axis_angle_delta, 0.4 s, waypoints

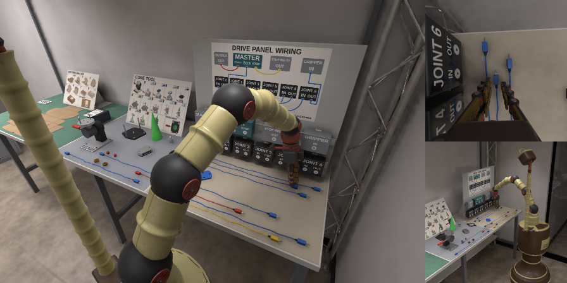R 727 -77 42, 5 -19 -98, -97 -25 0, 24. Base. Camera -60 -323 736, 62 58 -54, 67 -74 -3

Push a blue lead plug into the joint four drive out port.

position: 0.0 0.0 -1.7; rotation: -0.25 -0.63 0.73 0.1
base: 0.0 0.0 0.0
